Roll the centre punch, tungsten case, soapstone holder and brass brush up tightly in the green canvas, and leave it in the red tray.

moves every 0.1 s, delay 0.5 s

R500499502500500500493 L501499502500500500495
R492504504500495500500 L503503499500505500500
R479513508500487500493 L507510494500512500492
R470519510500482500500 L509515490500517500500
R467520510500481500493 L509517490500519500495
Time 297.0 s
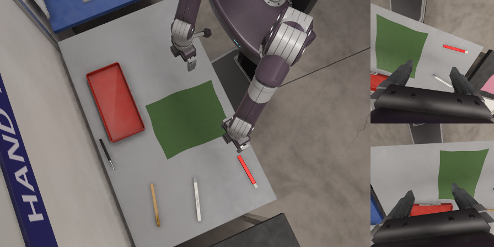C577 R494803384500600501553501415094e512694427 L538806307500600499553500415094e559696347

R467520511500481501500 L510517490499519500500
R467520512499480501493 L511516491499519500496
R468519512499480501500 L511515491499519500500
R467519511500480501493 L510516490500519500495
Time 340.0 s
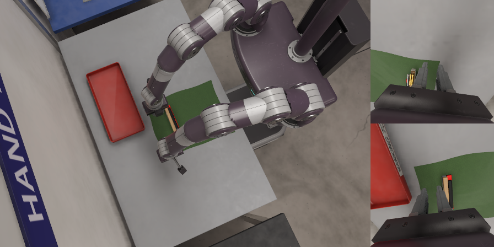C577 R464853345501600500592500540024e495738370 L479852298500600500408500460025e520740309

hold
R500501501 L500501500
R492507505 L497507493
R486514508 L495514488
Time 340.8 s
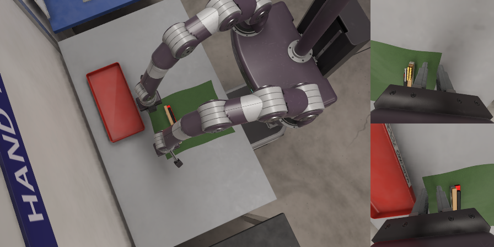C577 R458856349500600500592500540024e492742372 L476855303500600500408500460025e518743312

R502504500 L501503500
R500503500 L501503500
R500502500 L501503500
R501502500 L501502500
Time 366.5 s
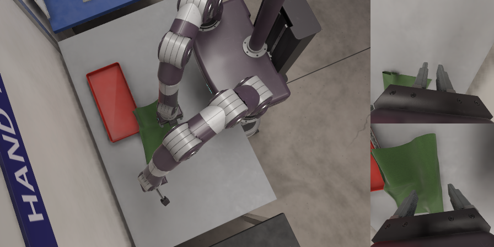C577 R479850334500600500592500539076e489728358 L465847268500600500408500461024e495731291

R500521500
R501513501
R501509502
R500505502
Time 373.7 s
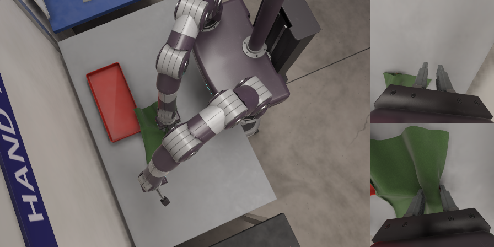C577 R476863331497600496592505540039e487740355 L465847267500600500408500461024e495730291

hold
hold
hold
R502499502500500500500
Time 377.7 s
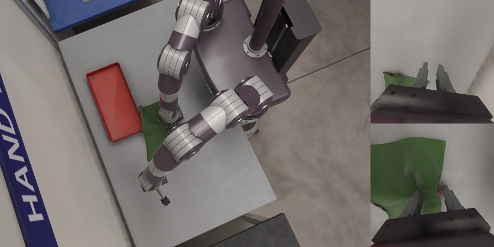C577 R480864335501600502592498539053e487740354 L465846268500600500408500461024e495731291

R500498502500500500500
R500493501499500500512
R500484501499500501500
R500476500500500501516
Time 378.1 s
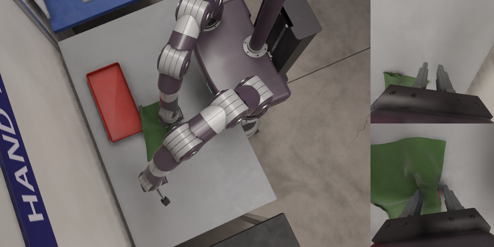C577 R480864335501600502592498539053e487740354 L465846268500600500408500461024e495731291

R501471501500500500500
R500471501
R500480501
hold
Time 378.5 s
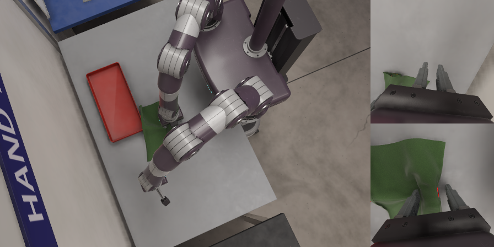C577 R480863335501600501592498539064e487739355 L465847268500600500408500461024e495731291

hold
hold
hold
hold
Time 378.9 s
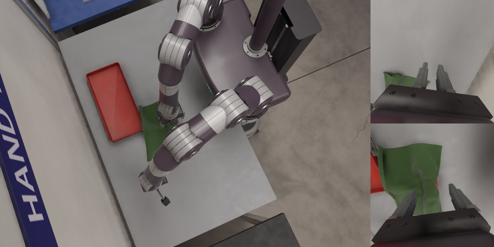C577 R480852335501600501592499539080e489729358 L465846268500600500408500461024e495731291

hold
hold
R498514502498500504496
R496528502497499506500
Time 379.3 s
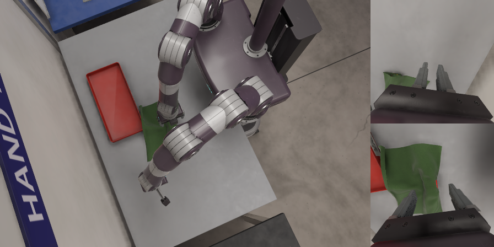C577 R480850335501600501592499539080e489728358 L465846267500600500408500461024e495731291

R498529502498499505496
R499521501
R500513501499500501496
R501508501499500500500
R501505501499500500497
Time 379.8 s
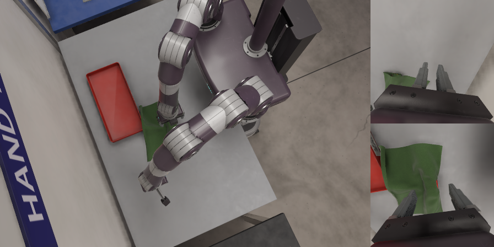C577 R480851335500600501592499539080e489729358 L465846268500600500408500461024e495731291

R500503501
R500501501
hold
R501500501500500500496
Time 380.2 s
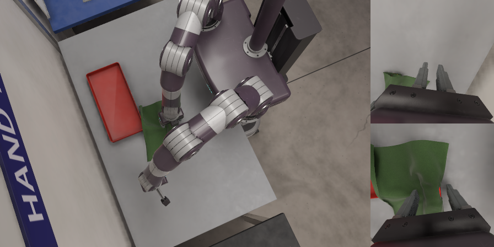C577 R479862336495600499592505540069e489738356 L465846267500600500408500461024e495731291

hold
R501499501500500500496
hold
R500499501500500500496
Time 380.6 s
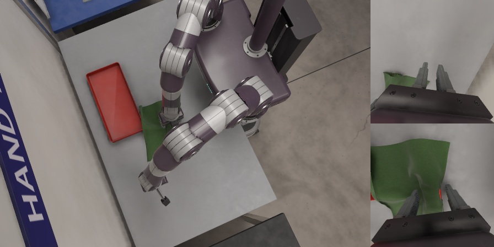C577 R479864336495600498591505540066e489739355 L465846268500600500408500461024e495731291

hold
R501500502500500500496
hold
R501499501500500500496
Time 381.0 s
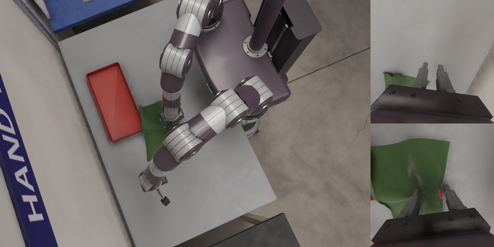C577 R479864335495600498591505540058e489740355 L465846268500600500408500461024e495731291

hold
R500499501500500500496
hold
R500499501499500500496
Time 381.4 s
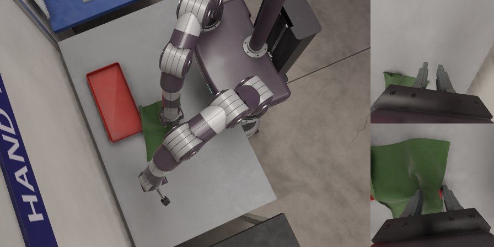C577 R479864335495600498592505540050e489740355 L465846268500600500408500461024e495731291

hold
R501500502500500500496
R501500502
R501500502500500500496
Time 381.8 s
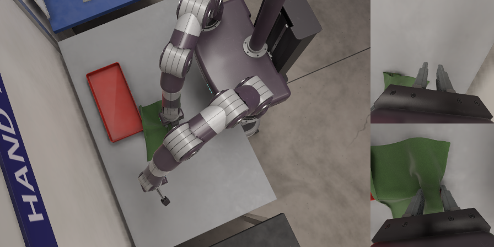C577 R479864335495600498592505540043e489740355 L465846268500600500408500461024e495731291

R500499501499500501505
R500499501500500500500
hold
hold
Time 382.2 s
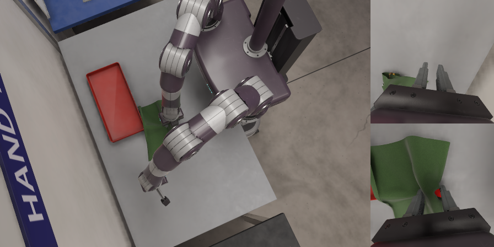C577 R479864335495600498592505540041e489739355 L465846268500600500408500461024e495731291

hold
R501498501
R501493501
R501485501
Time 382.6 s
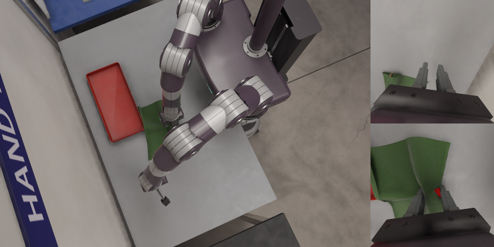C577 R479864335495600498591505540040e489740355 L465846268500600500408500461024e495731291

R500473502
R500463503
R496456509500500499500
R491453515501500498500
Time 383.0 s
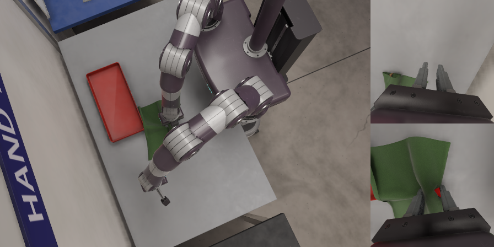C577 R479864335495600498592505540040e489739355 L465846268500600500408500461024e495731291

R486452522502501497500
R483455527502501497500
R476467532
R469480538501500499500
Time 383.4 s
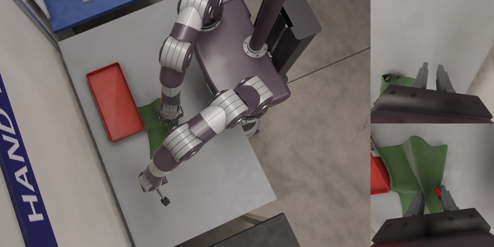C577 R479854336495600498592505540040e489730358 L465846267500600500408500461024e495731291

R464492541
R461499542
R460504540
R459506535
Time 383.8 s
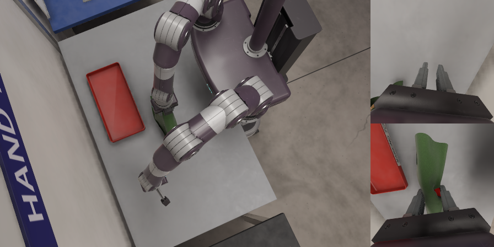C577 R474835343499600499592502539040e487714368 L465846268500600500408500461024e495731291

R458509523
R458514511501501501496
R466514502
R482508500501500501496
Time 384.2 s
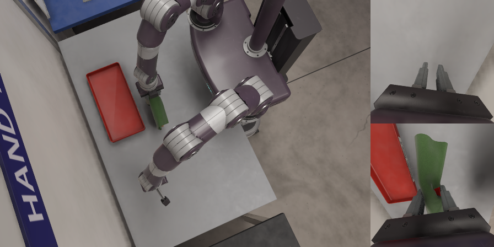C577 R462831357500600500592500540040e477709380 L465846268500600500408500461024e495731291

hold
R501499501500500501496
hold
R500500501500500500496
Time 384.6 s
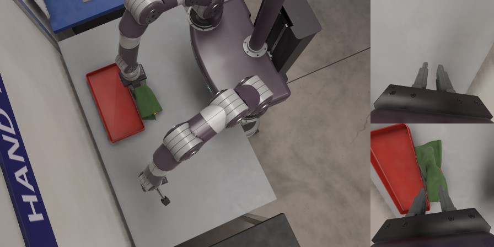C577 R442835368501600499592500539031e465714385 L465846268500600500408500461024e495731291

hold
R500499501500500500496
hold
R501499501500500500496
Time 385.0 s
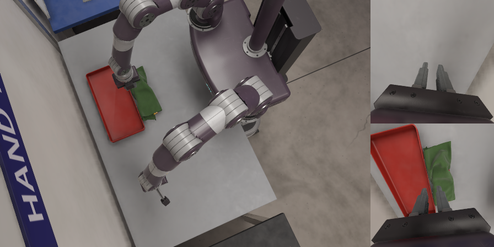C577 R438837367500600500592500539023e463717385 L465846268500600500408500461024e495731291

hold
R500500501500500500497
hold
R501499501500500500497
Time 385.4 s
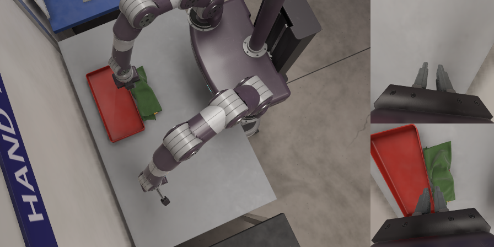C577 R438837368500600500592500539015e463717385 L465846268500600500408500461024e495731291

hold
B499499500
B493494500
B482486499
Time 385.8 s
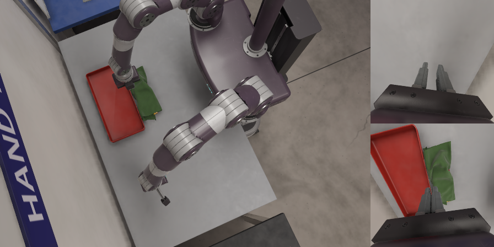C577 R438837368500600500592500539006e463717385 L465846268500600500408500461024e495731291

B470477498
B460469498
B454464498
B452462498
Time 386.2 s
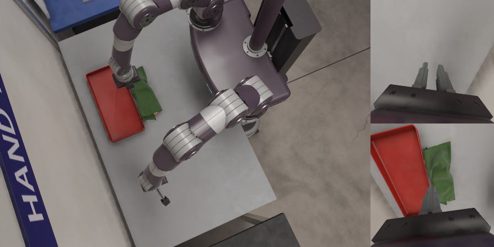C577 R438837368500600501592499539000e463717385 L465846268500600500408500461024e495731291

B453464498
B459468498
B467474498
B478483499
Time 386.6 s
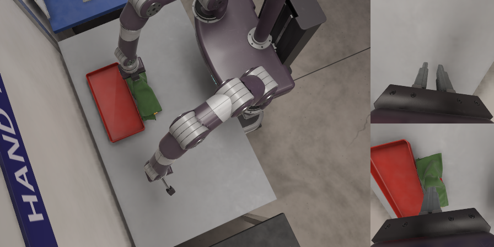C577 R443837377500600501592499539000e470716398 L470847277500600500408500461024e501730303

B490492500
hold
hold
hold
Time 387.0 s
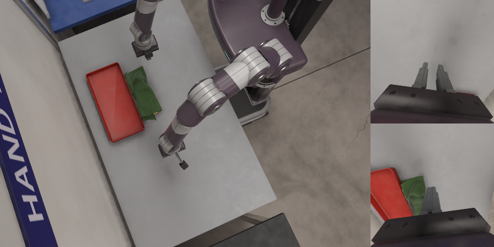C577 R456837403500600500592500538000e481717419 L483846302500600500408500462024e512731324

hold
hold
hold
hold
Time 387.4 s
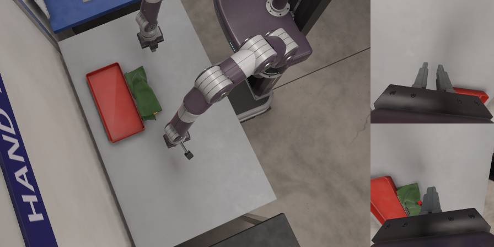C577 R460837409500600500592500538000e485717426 L486846309500600500407500462024e516731331

hold
R489507493500500500508 L488501515
R478514486500500500512 L476503531
R471519483 L469504538
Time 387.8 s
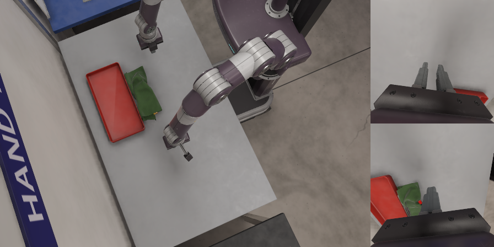C577 R460837409500600501592500538000e485717426 L486846308500600500408500462024e516730331

R470519483499500500506 L468504538
R471518483 L469504538
R472517482499500501506 L469504538
R472518482 L469504538
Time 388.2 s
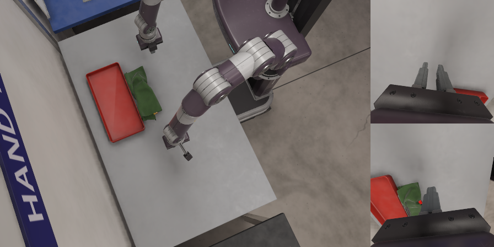C577 R458838407500600501592500538005e484718425 L484847310500600500408500462024e515731332

R473517484 L469504538500499500500
R483511490 L469505538
L471504535
L482502523
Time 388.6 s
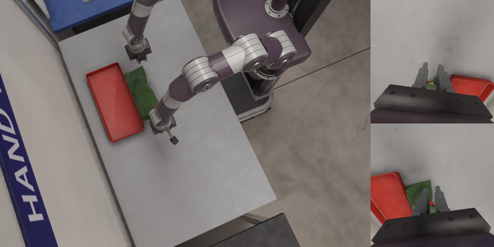C577 R446846400501600501592499538018e477730421 L471849325500600500408500462024e507734342

hold
R501499500 L500499501
hold
hold
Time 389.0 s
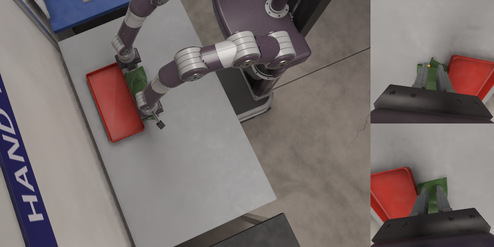C577 R436853393501600501592499538024e473742418 L457851341501600499408501461024e500740353

hold
L501499500
hold
hold
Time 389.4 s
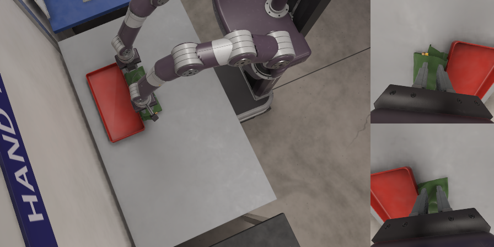C577 R436853393500600500592500538024e473742418 L453852347501600500408500461024e498743357

L500499500
hold
hold
R495509500 L497510496
R490519500 L493520493
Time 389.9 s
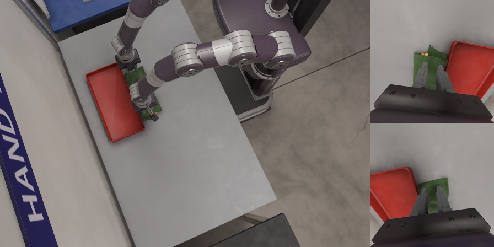C577 R435853393500600500592500538024e473742418 L453852346500600500408500461024e498743357

R492521500 L494522494
R497516500 L498517498
R501511500 L501511500500500501500
R502508501 L502507501
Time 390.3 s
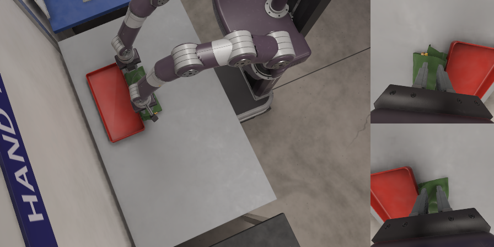C577 R435853393500600500592500538024e473742418 L452852346500600500408500461024e498743357

L502504501
hold
R500499500
hold
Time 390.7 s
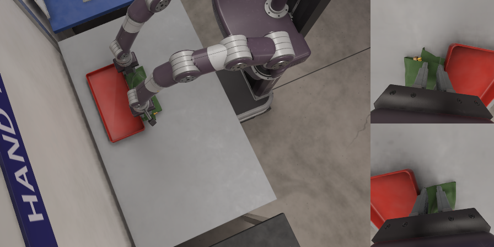C577 R432861393501600500592499538024e471751418 L450861344501600500408501461024e496752355

R501500500 L501501500
R501501500 L501502500
R501502500 L502504500
R500502500 L502505501
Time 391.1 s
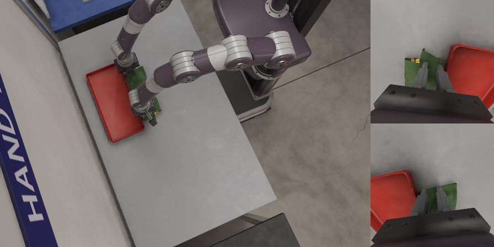C577 R432863393500600500592500538024e470753418 L450862344500600500408500461024e496754355

R500503500 L502506501
L502507501
R500502500
hold
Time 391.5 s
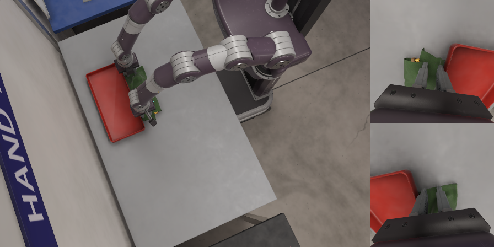C577 R432863393500600500592500538024e470753418 L450862344500600500408500461024e496754355

hold
hold
R501501501 L503505501
R501502501 L503504501
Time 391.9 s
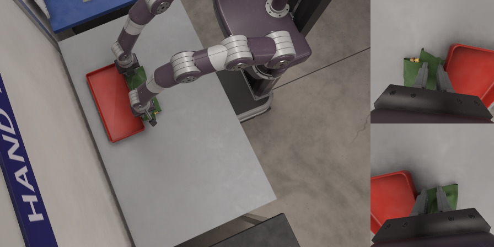C577 R432864393500600500592500538024e470754418 L449862344499600500408499461024e496754355

L503503501
hold
hold
R501502501501500500490 L503503501500500499490
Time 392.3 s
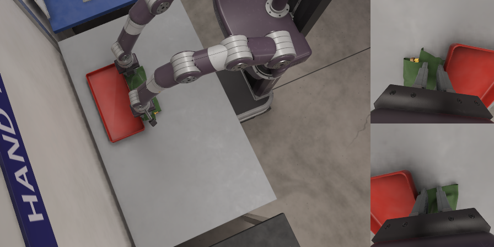C577 R432865393500600500592500538024e470755418 L449862344499600500408499461024e496754355

R501502501501500500490 L503503501500500499490
R502502501500500500493 L503504500500500499485
R502502501500500500493
R502502501501500499495 L503503501
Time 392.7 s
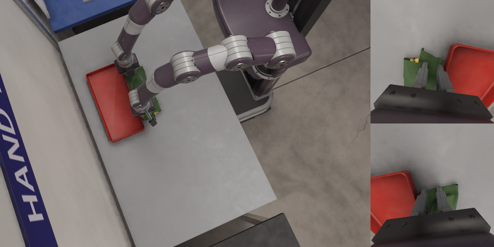C577 R432865393500600500592500538024e470755418 L450862344499600500408499461024e496754355

hold
hold
R502502501500499500500
hold
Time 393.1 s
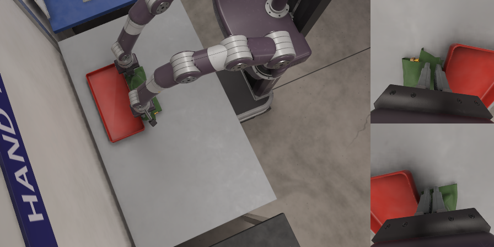C577 R432865393499600500592501538010e470754418 L449862344499600500408499461015e496754355

hold
hold
hold
hold
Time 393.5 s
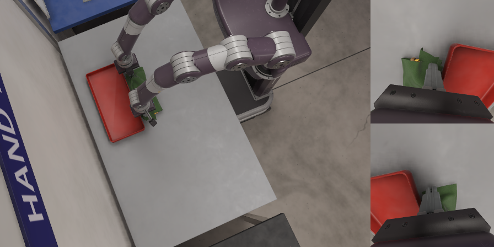C577 R432865393500600500592500538002e470755418 L450862344499600500408499461000e496754355

hold
hold
hold
hold
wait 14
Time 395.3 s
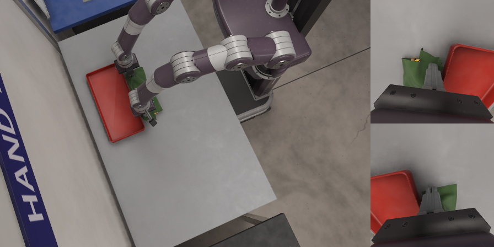C577 R432865393500600500592501539002e470755418 L450862344499600500408500461000e496754355

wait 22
R502501501 L502502501500500499510
R502499501 L503496502500500499507
R503496501 L503489503500500500520
R503493501 L505482507
R502492501 L507481510
R502494501 L506487508
hold
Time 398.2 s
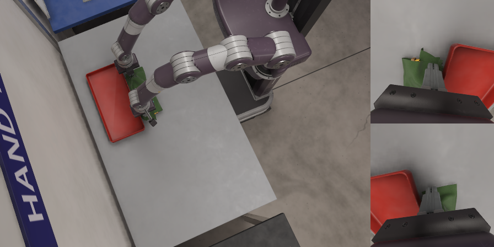C577 R432865393500600500592500539002e470754418 L450862344500600500408500461010e496754355

L501499501500500499500
hold
hold
R501499501
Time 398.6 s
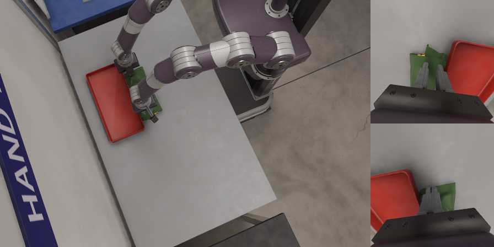C577 R432863393500600500592500539002e471752418 L451857347499600500408500461022e497747357

L502500500499500501497
L502504495498500504500
L503508492497500506500
L502511493498500505500
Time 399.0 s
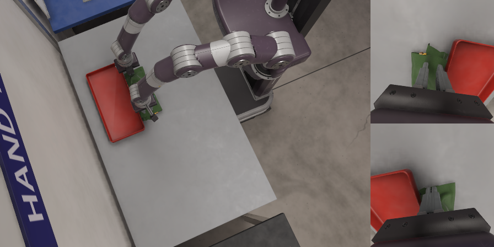C577 R432862393500600500592500539002e471752418 L452855347500600500408500461022e497746357

L502513497
L501511500
L501507501
L502506501
